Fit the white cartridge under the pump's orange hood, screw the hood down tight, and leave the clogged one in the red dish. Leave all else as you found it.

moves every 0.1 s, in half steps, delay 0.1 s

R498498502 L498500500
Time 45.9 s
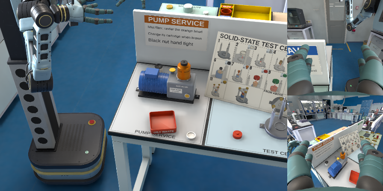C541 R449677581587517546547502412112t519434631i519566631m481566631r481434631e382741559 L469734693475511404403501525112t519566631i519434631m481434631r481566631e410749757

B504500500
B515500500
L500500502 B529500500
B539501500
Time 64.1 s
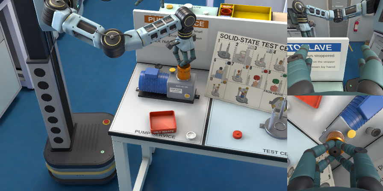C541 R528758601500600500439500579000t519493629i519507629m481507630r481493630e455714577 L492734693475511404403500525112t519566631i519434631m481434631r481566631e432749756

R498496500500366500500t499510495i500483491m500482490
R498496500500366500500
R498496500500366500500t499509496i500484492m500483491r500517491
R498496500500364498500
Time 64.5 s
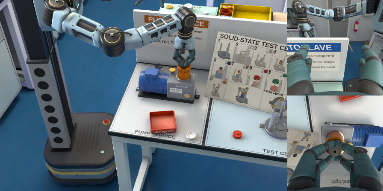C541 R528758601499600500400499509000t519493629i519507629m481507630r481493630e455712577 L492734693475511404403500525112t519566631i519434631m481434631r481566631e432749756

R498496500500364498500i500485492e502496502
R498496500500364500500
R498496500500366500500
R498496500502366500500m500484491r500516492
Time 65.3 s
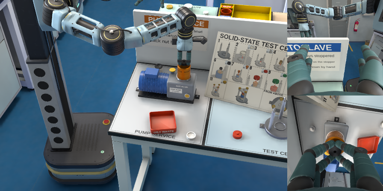C541 R528757601500600500499500400000t519492629i519507630m481507630r481493630e456709576 L492734692475511404403500525112t519566631i519434631m481434631r481566631e432749756

R496496502500366500500
R496496502500366500500
R496496500502366500500
R496496500502364500500
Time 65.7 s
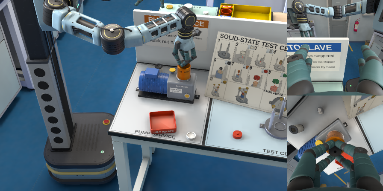C541 R528757601500600500580500439000t519492629i519507630m481507630r481493630e456707575 L492734692475511404403500525112t519566631i519434631m481434631r481566631e432749756

R496496500500364500500t499504498i500492496m500490495r500509495
R496496502500372500500t499495501i500503500m500502499r500498499
R496496502500410500500t499490502i500511502m500511501r500489501
Rt500489501i500511501m500511500r500489501
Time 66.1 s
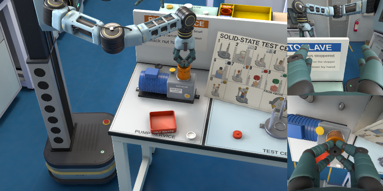C541 R528757601500600499600500504004t519490630i519510630m481510631r481490630e456706574 L492734693475511404403500525112t519566631i519434631m481434631r481566631e432749756

Rt500491501i500510501m500511501r500489501
R498500500t500497500i500505500m500506500r500495500
Ri500501500m500501500r500499500
R498500498500508500500t500501500
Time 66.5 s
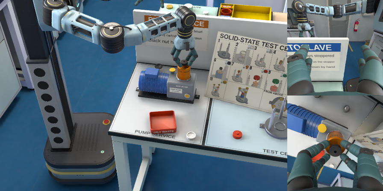C541 R528757601500600500599500516024t519480631i519520631m481520631r481480631e456706575 L492734693475511404403500525112t519566631i519434631m481434631r481566631e432749756

R498498500500546500500r500501500
R496498500500590500500
R496498500500620500500
R498498500500630500500
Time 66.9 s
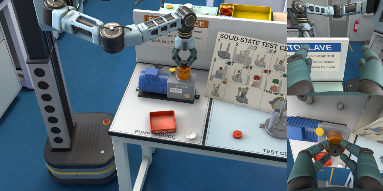C541 R528757601500600500596500473022t519481631i519519631m481519631r481481631e456706575 L492734693475511404403500525112t519566631i519434631m481434631r481566631e432749756

R498500500500634500500e501516508
R498500498500634500500
R496498498498636500500
R496498500498636500500
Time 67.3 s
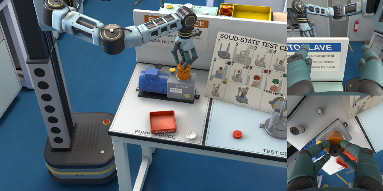C541 R528757601499600500555501416022t519481631i519519631m481519631r481481631e456708575 L492734693475511404403500525112t519566631i519434631m481434631r481566631e432749756

R496498500498634500500
R498498500500634498500
R498498500500634498500
R498500500500636500500
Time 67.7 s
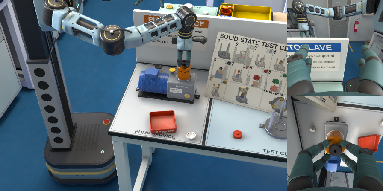C541 R528757601500600500465500406022t519481631i519519631m481519631r481481631e455709576 L492734693475511404403500525112t519566631i519434631m481434631r481566631e432749756

R498500500500636500500
R498500500498634500500
R496498500498634500500
R496498500500634500500
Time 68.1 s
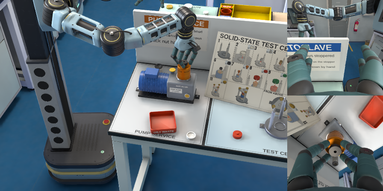C541 R528757601500600500408500462022t519481631i519519631m481519631r481481631e456711576 L492734693475511404403500525112t519566631i519434631m481434631r481566631e433749756

R496498500500636500500
R498500500500636500500
R498500500500634500500
R498498500500634500500
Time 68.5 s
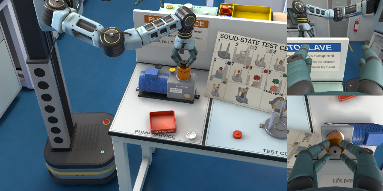C541 R528757601500600500406500533022t519481631i519519631m481519631r481481631e455712576 L492734693475511404403500525112t519566631i519434631m481434631r481566631e433749756

R498498500500634500500e501514512
R496498498500636500500
R496500498500636500500
R498500500500634500500
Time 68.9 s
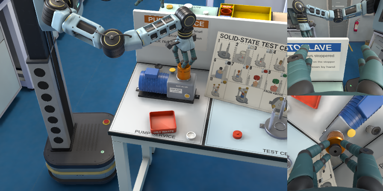C541 R528757601500600500460500592022t519481631i519519631m481519631r481481631e455714577 L492734693475511404403500525112t519566631i519434631m481434631r481566631e432749756

R498500500500634500500
R498498500500634500500t500505500i500495500m500495500r500505500
R496498500500636500500
R496498500500628500500t500505500i500495500m500495500r500505500
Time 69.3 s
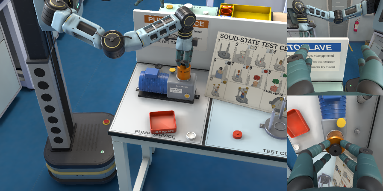C541 R528757601500600500541500591018t519483631i519517631m481517631r481483631e455716579 L492734693475511404403500525112t519566631i519434631m481434631r481566631e432749756

R498498500500590500500t500505500i500495500m500495500r500505500
Rt500505500i500495500m500495500r500505500
Rt500501499i500498499m500498499r500502499
R496500500500502500500t500506497i500490496m500491496r500509496
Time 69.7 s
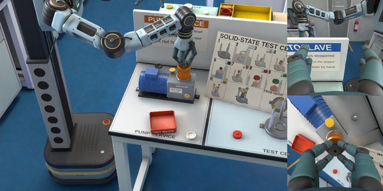C541 R528757601500600500579500561008t519488631i519512631m481512631r481488631e455717580 L492734693475511404403500525112t519566631i519434631m481434631r481566631e432749756

Rt500508496i500487494m500488494r500512494
Rt500507497i500489495m500490496r500509496
Rt500507497i500489495m500490496r500510496
Rt500508497i500487494m500488495r500512495
R498498498
Rt500508497i500487494
Rt500508497
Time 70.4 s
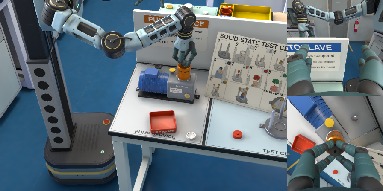C541 R528757601500600500579500561002t519491630i519509630m481508629r481492629e455717580 L492734693476511404403500525112t519566631i519434631m481434631r481566631e432749756

Ri500486494
Rm500488494r500512495
hold
Rt499509496i500485493m500486494r500513494
R496498498500476500500i500486493m500488494r500512494
R496498498500432500500i500485493m500486493r500513493
